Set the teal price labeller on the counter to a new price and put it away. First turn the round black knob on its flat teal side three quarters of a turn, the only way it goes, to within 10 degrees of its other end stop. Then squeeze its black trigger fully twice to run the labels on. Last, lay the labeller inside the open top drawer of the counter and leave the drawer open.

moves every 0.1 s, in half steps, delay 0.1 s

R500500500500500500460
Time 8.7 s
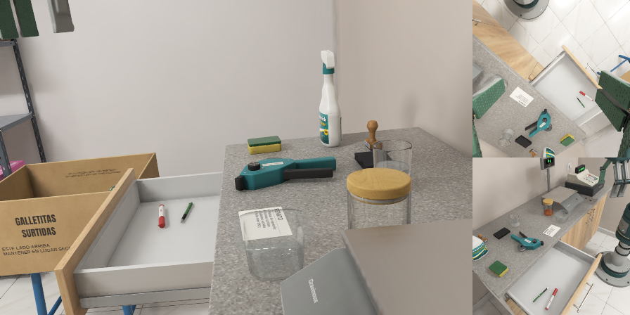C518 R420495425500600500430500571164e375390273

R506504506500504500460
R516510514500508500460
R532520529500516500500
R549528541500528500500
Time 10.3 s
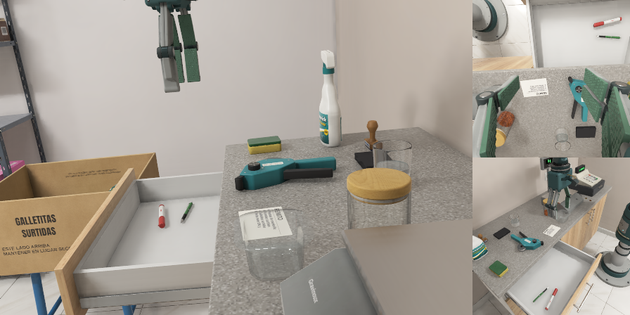C518 R468523466499600499512501599120e400401326

R570546561501536496500
R568548558503536497500
R565554557503538499500
R561558554503538499500
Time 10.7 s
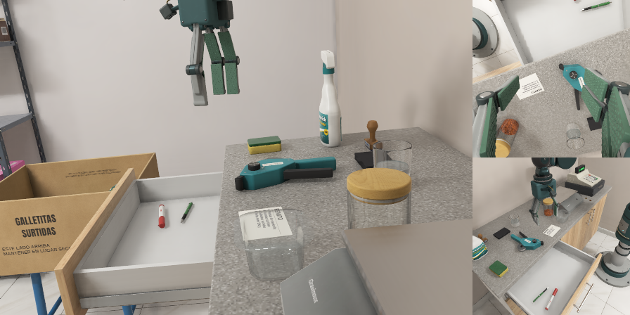C518 R484533478499600499540502592120e411411342

R558568551503538497500
R550574543503538497500
R540580536503534497500
R531582526501532496500
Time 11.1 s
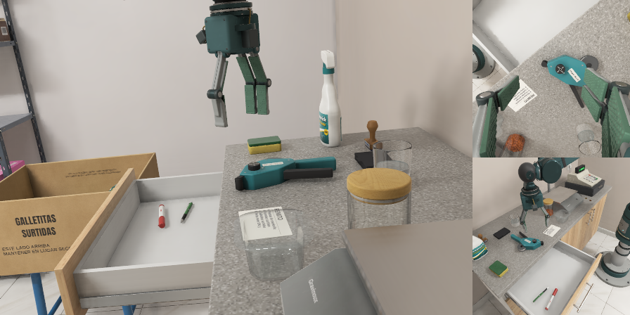C518 R496549489499600499565501576120e420422355

R518570515501522496500
R507550509503508499500
R501526503
R500510500
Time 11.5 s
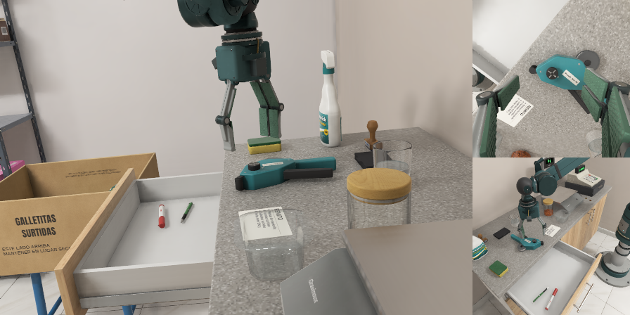C518 R499562492500600500574501567120e425429362

hold
hold
R500502500500500500460
R500512500500500500460
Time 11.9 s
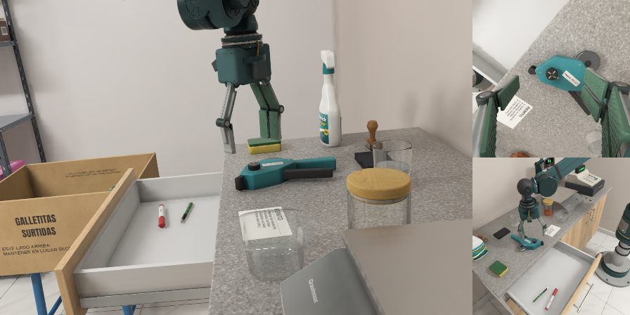C518 R499563492500600500574500567120e425429362

R500524500500500500460
R500536500
R500544500500500500460
R502540501500500500460
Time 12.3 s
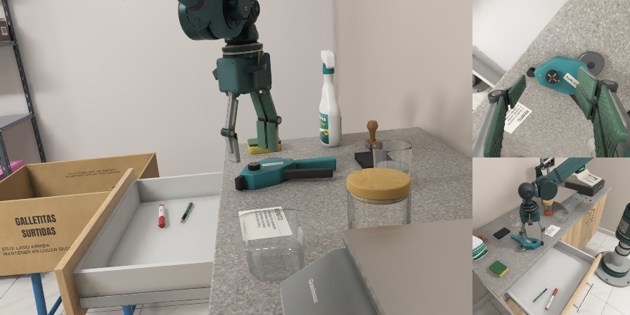C518 R499568491500600500574500567098e426431363

R500528500500500500470
R500514500
hold
hold
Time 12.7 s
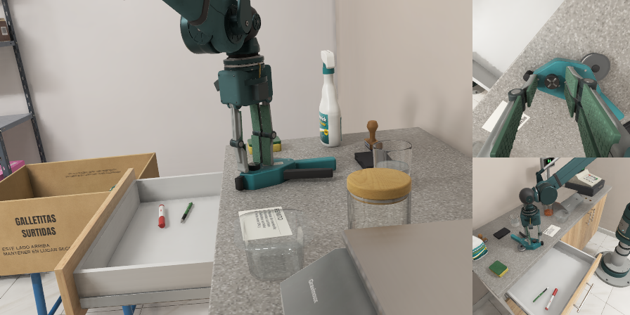C518 R499575492500600501574500567050e427433365

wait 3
R500500500500500500460
R500500500500500500460
R500500500500500500460
hold
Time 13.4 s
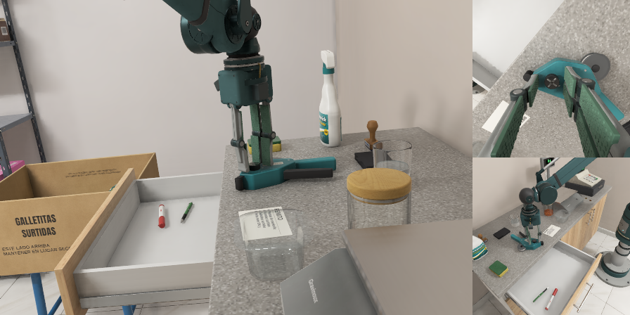C518 R499574492500600500574500567043e427433365

R500500500500500500466
hold
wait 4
R500500500500484500500
R500500500500466500500
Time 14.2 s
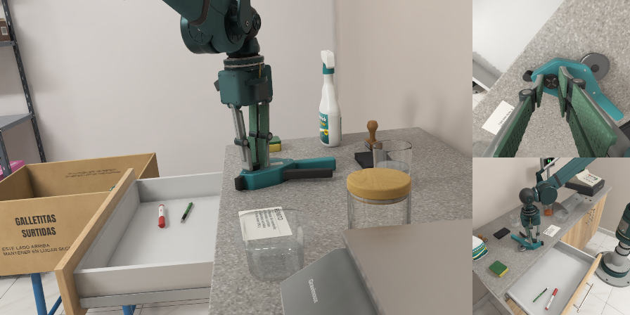C518 R499575492500600500574500568027e427433365

R500500500500442500500
R500500500498420499500
R500500500498408499500
R500500500500406500500
